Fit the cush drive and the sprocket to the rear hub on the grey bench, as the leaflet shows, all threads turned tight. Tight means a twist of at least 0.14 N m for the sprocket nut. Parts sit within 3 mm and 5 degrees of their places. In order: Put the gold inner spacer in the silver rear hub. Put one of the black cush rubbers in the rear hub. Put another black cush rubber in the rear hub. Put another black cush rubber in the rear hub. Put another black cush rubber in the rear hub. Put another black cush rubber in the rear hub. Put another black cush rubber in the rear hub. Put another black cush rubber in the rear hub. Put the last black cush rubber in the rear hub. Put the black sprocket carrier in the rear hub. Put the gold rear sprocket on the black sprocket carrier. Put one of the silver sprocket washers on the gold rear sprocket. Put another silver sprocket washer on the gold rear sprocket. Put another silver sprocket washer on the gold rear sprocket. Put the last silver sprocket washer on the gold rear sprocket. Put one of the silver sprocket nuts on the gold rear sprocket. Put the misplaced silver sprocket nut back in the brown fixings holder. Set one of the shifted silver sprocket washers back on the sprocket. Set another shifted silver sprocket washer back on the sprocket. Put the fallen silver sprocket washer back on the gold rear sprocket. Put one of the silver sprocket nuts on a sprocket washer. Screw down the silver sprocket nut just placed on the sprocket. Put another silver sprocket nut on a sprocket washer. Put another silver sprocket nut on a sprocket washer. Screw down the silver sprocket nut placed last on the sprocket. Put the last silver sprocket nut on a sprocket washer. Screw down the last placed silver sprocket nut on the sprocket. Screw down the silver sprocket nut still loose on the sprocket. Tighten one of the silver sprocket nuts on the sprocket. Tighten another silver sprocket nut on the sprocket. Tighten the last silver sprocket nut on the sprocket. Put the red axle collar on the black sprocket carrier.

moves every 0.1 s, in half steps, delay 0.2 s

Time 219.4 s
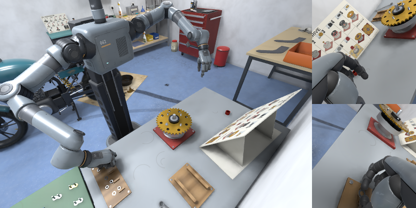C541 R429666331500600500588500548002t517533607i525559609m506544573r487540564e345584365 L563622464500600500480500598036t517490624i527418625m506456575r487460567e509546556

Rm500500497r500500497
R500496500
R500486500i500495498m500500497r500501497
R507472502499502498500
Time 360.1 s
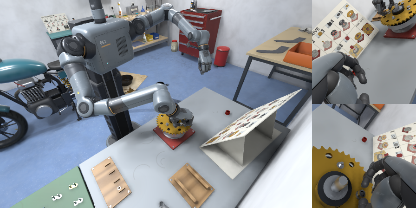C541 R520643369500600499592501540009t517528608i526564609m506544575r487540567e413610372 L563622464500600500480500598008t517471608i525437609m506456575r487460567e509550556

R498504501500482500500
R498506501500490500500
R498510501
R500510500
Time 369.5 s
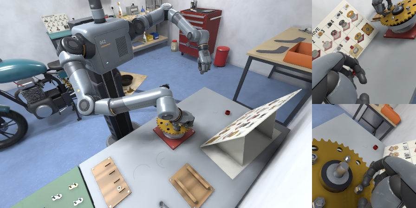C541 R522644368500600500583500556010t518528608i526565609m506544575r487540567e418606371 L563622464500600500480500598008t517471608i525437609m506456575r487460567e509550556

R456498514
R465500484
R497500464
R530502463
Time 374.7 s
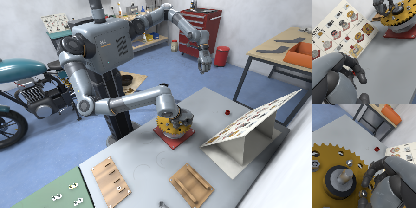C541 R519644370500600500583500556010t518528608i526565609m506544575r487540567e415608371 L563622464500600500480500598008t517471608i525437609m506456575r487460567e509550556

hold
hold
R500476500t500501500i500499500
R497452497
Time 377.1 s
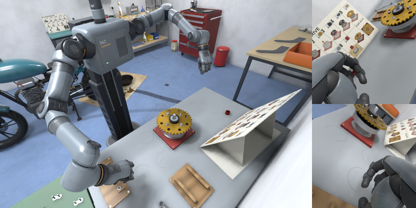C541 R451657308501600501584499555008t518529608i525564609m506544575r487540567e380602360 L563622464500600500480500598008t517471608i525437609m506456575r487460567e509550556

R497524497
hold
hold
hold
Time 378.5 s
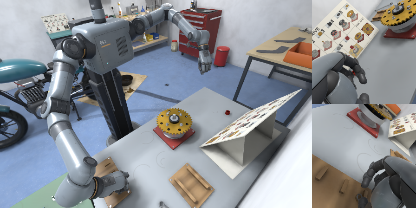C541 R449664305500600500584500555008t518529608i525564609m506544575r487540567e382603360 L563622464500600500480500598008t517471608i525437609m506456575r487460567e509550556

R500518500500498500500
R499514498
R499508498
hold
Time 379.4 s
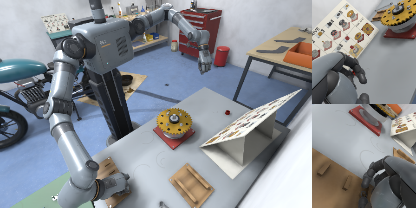C541 R449668305500600500583500556007t518530608i525562609m506544575r487540567e384603360 L563622464500600500480500598008t517471608i525437609m506456575r487460567e509550556

Rt500502500i500495500
Rt500502500i500495500
Rt500500499i500499499
Rt500502498i500497497m500500497r500500497
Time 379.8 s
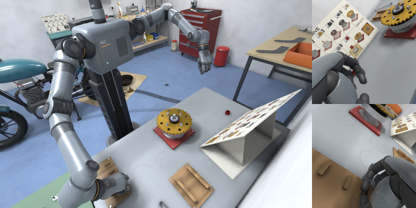C541 R449668305500600500583500556002t518533608i525557610m506544575r487540567e384603360 L563622464500600500480500598008t517471608i525437609m506456575r487460567e509550556

R500502500
Rt500503499i500497499m500500497r500500497
Rm500500497r500500497
Rm500500497
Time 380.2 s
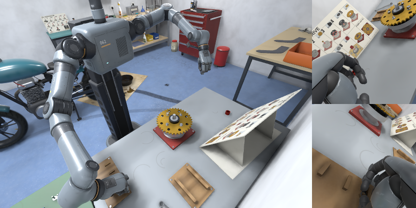C541 R449668305500600500583500556001t517532607i525557609m506544572r487540564e384603360 L563622464500600500480500598008t517471608i525437609m506456575r487460567e509550556

Rr500501498
hold
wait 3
R506480507500498500500
R514458515500496500500
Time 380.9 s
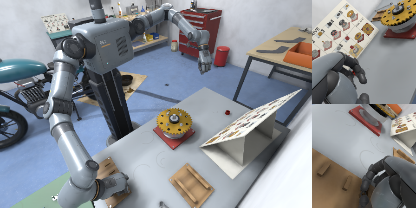C541 R449668305500600500583500556001t517533607i525556609m506544569r487541561e384603360 L563622464500600500480500598008t517471608i525437609m506456575r487460567e509550556

R531452537500488500500
R549458559500480500500
R562460570500474500500
R565462574500474500500
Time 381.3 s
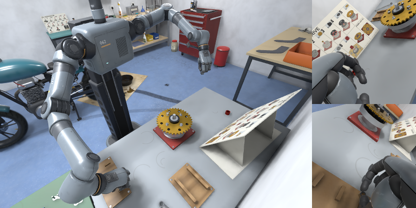C541 R452661309500600500581500559001t517533607i525556609m506544569r487541561e382603361 L563622464500600500480500598008t517471608i525437609m506456575r487460567e509550556

R565464574501474502500
R565466574502474501500
R566464576502474499500
R563464574500474500500
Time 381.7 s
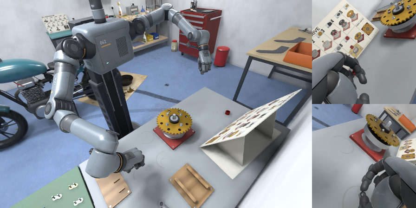C541 R466652325500600499568501574001t517533607i525556609m506544569r487541561e386604361 L563623464500600500480500598008t517471608i525437609m506456575r487460567e509550556

R565464574500474500500
R566464576502474499500
R566464576502474499500
R566464576500474500500
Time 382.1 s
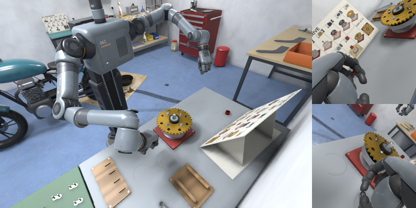C541 R480645341499600499552501586001t517533607i525556609m506544569r487541561e395604361 L563622464500600500480500598008t517471608i525437609m506456575r487460567e509550556

R564468576500474500500
R566468576502474499500
R566472576502474499500
R566476578499474498500
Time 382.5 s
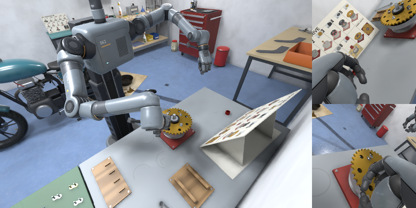C541 R496636360499600500531500595001t517533607i525556609m506544569r487541561e413601364 L563622464500600500480500598008t517471608i525437609m506456575r487460567e509550556

R568484577499474498500
R568492577500474500500
R563506572500476500500i500497498
R554518564500478500500t501503499i500496498m500500499r500500499
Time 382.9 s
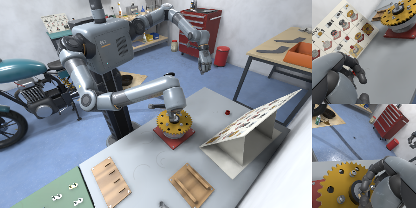C541 R510632375500600500513500599001t517533607i525556609m506544569r487541561e426597368 L563622464500600500480500598008t517471608i525437609m506456575r487460567e509550556

R534530541500486500500t501504499m500500498
R515534517i500495498r500501498
R502522501m500501498r500501498
Rt501503499i500497498
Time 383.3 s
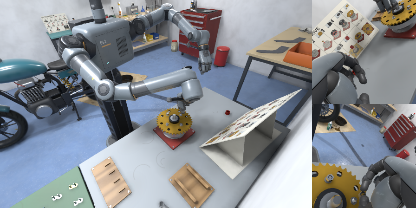C541 R521635388499600500498500600001t517533608i525556609m506544568r487541561e439592377 L563623464500600500480500598008t517471608i525437609m506456575r487460567e509550556

R498500499499500498500m500500501r500500501
R500500500
Rr500499502
R498504501m500500501
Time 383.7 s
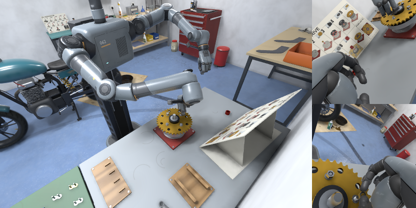C541 R521638388500600500498500600001t517533608i525556609m506545566r487542559e439593378 L563622464500600500480500598008t517471608i525437609m506456575r487460567e509550556

R496508501498500501500
R496508499
R498506501498500501500
R500508500
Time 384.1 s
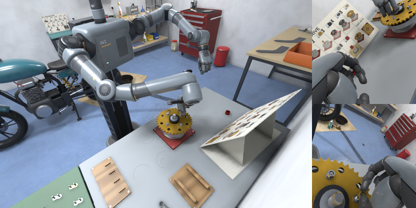C541 R521639389500600499498501600001t517533608i525556609m506544568r487541561e439594378 L563623464500600500480500598008t517471608i525437609m506456575r487460567e509550556

R500508500
hold
hold
hold
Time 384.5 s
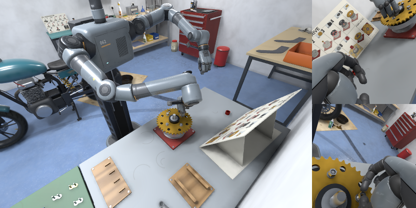C541 R521641389499600498498502600001t517533608i525556609m506544568r487541561e439594378 L563623464500600500480500598008t517471608i525437609m506456575r487460567e509550556

R500500500
R500502500
R500502500
R500504500
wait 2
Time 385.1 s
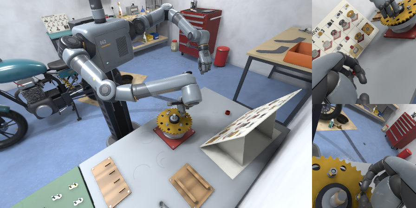C541 R521641389499600498498502600001t517533608i525556609m506544568r487541561e439594378 L563623464500600500480500598008t517471608i525437609m506456575r487460567e509550556

hold
hold
R498502499
hold
R500502500
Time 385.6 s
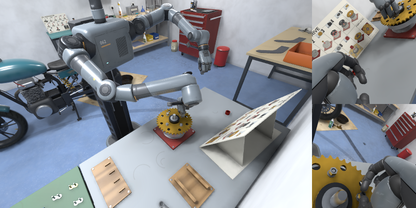C541 R521642389499600498498502600001t517533608i525556609m506544568r487541561e439594378 L563622464500600500480500598008t517471608i525437609m506456575r487460567e509550556

R500502500
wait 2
Rt501502499i500499499
Rt500501500i500499500
Rt500499500i500501500
Rt500498500i500502500
Rt500497500i500503500
Rt500496500i500504500
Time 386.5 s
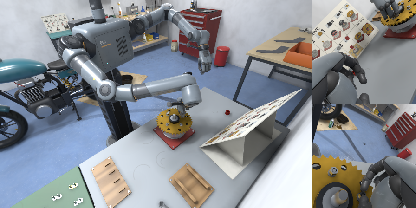C541 R521642389499600498498502600001t517532608i525556609m506544568r487541561e439594379 L563622464500600500480500598008t517471608i525437609m506456575r487460567e509550556

Rt500498500i500505500m500500503r500500502
Rm500500504r500499504
Rt500501500m500500505r500499505
Rm500500504
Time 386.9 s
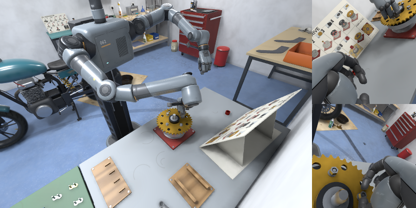C541 R521642389499600498498502600007t517529608i525560609m506544569r487541561e439594379 L563623464500600500480500598008t517471608i525437609m506456575r487460567e509550556

Rr500500502
hold
Rr500500501
hold
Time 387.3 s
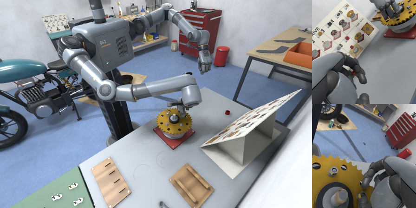C541 R521642389499600498498502600007t517530608i525563609m506544574r487540566e439594379 L563622464500600500480500598008t517471608i525437609m506456575r487460567e509550556

hold
R500476500 L497480495500498500500t500501500i500499500
R498452499500502500500 L492464484500496500500
R489436490499508498500 L476474457500490500500
R478434481500514500500 L461494430500484500500
R462456467500524500500e452512461 L455510415500482500500
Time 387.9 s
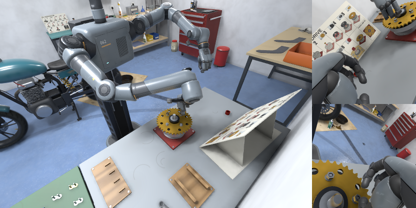C541 R521636388499600498499502600007t517530608i525563609m506544574r487540567e439593377 L562618462500600500477500597009t517471608i526436609m506456575r487460567e509548556

R453482455502532499500e431524458 L454518413500480500500
R447494450502536499500 L454518411500478500500
R445496448502536499500 L454516411499478498500
R445496448500536500500 L452518413499480498500
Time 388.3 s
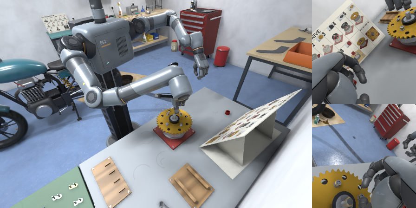C541 R512627380500600498519502598007t517530608i525563609m506544574r487540567e428596370 L552621444499600500464499593009t517471608i526436609m506456575r487460567e514559552

R444496451501536502500 L452518413499480498500
R445494450502536501500 L454518413499480498500
R445496450502536499500 L454518413500480500500
R445496450500536500500 L455518415500478500500
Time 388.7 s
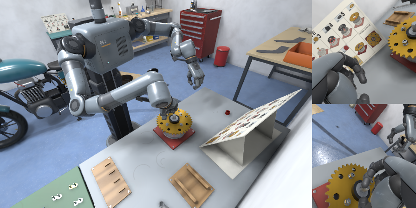C541 R500626369499600499545501589007t517530608i525563609m506544574r487540567e412602364 L542625424500600500449499586009t517471608i526436609m506456575r487460567e521576538

R445496450500536500500 L452518413499478498500e505546403
R447494450500536500500 L455518415499480498500e501536402
R445494450500536500500 L455520417499480498500e493532403
R445496450500536500500 L459526424500482500500
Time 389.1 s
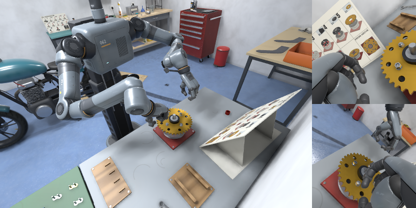C541 R488625358500600499568501573007t517530608i525563609m506544574r487540567e396605362 L532629405499600501436499577009t517471608i526436609m506456575r487460567e524589517

R446496452500534500500 L464530435498486501500
R446494452500534500500 L477534459498490499500
R446494452500536500500 L490534484
R448494452500536500500 L498522499
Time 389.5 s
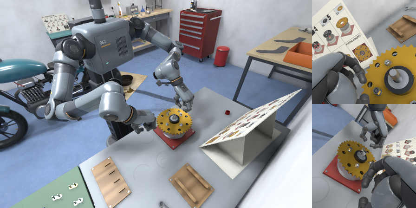C541 R476624347500600500585500552007t517530608i525563609m506544574r487540567e382607363 L524635389499600500427499568009t517471608i526436609m506456575r487460567e521595497

R448494454500536500500
R446496452500536500500
R445496450500536500500e463506518
R450496453500532500500
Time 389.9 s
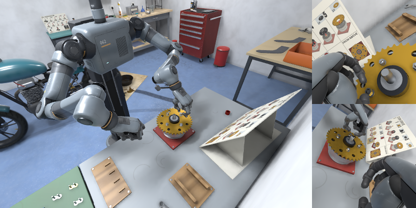C541 R463623335500600500597500523007t517530608i525563609m506544574r487540567e368607367 L523639388500600500426500567009t517471608i526436609m506456575r487460567e519598495

R459496461500528500500
R475496478501518502500
hold
hold
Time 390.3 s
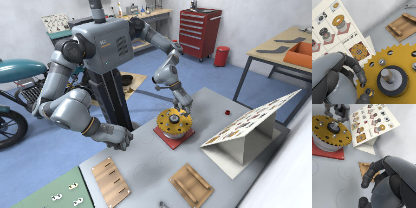C541 R454622327500600500600500503007t517530608i525563609m506544574r487540567e362608370 L523639388500600500426500567009t517471608i526436609m506456575r487460567e519598495

hold
L500502500
L500506500
L501510502
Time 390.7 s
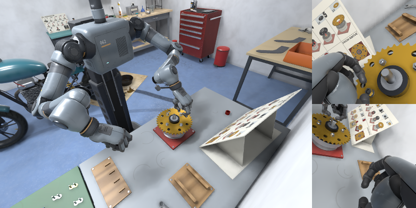C541 R454622327500600500600500502007t517530608i525563609m506544574r487540567e362608369 L523639388500600500426500567009t517471608i526436609m506456575r487460567e519598495

L501512502
L501512502
L500510500
L498510501
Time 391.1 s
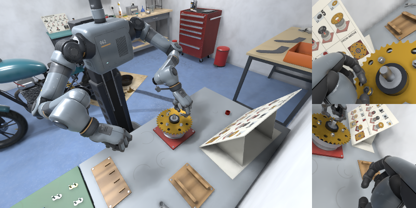C541 R454622327500600500600500502007t517530608i525563609m506544574r487540567e362608369 L524641389500600500426500567009t517471608i526436609m506456575r487460567e519599496

L498510501
L500510500
L500510500
L500508500
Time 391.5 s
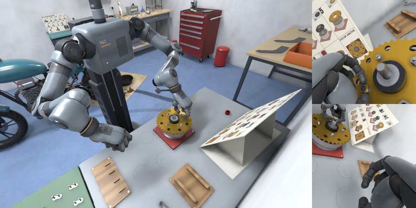C541 R454622327500600500600500502007t517530608i525563609m506544574r487540567e362608369 L523643389500600500426500567009t517471608i526436609m506456575r487460567e518599496

L500500500t500501500
Li500499500
hold
hold
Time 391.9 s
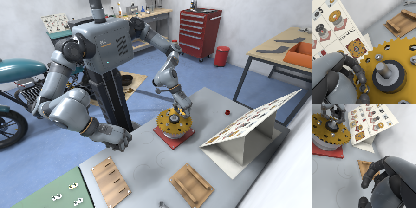C541 R454622327500600500600500502007t517530608i525563609m506544574r487540567e362608369 L523644388500600500426500567010t517472607i526436609m506456575r487460567e518600496

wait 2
L501498502
L501494504
L505496517
L503498528
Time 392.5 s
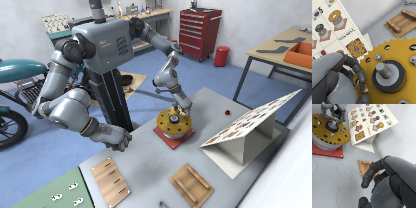C541 R454622327500600500600500502007t517530608i525563609m506544574r487540567e362608369 L524644389500600500426500567010t517472607i526435609m506456575r487460567e518600496

L484500508
L466498480
L482500461502500499500
L508500459i500504499
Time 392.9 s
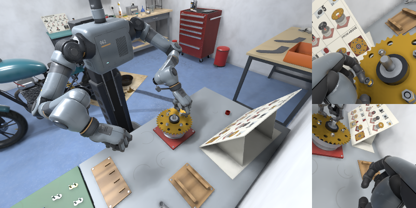C541 R454622327500600500600500502007t517530608i525563609m506544574r487540567e362608369 L523643392500600500426500567011t517472607i526434609m506456575r487460567e518600499

L534498487
L543500522i500501500
L521500542e511494541
L492498541t499497499e508498537
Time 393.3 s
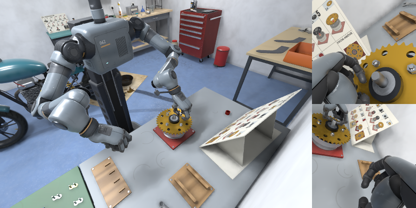C541 R453622326500600500600500502007t517530608i525563609m506544574r487540567e362608369 L524643386500600501426499567012t518474608i526436609m506456575r487460567e518600494

L464500512
L457500478t500499500
L479500458
L506502459
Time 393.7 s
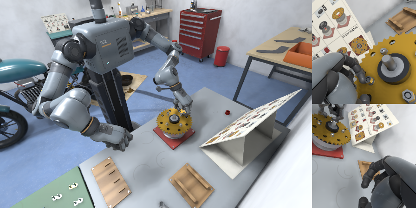C541 R454622327499600500600501502007t517530608i525563609m506544574r487540567e362608369 L524643392500600500425500567010t517472607i526435609m506456575r487460567e519600498

L535500491
L543498524
L523500541
L492500539e505498536
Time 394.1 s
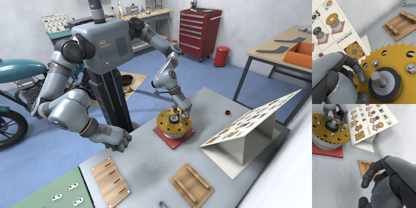C541 R453622326500600500600500502007t517530608i525563609m506544574r487540567e362608369 L523643385500600501426500567010t518473608i526436609m506456575r487460567e518600492

L463500510
L457498478
L477500461
L506500461
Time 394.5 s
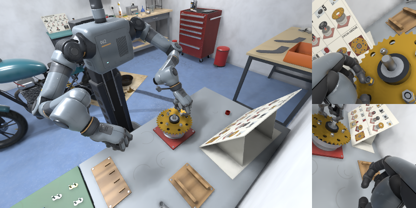C541 R454622327499600500600500502007t517530608i525563609m506544574r487540567e363607369 L523643391500600500425500566011t517472608i526434610m506456575r487460567e518600497

L537500490
L545500521
L521500542
L492500539
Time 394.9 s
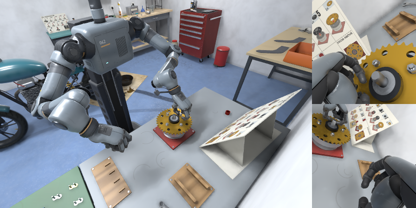C541 R453622326500600500600500502007t517530608i525563609m506544574r487540567e362607369 L524643386500600501426499567011t518474608i526436609m506456575r487460567e518599494

L465502509e499504504
L457500478e495502474
L479498460
L506500461
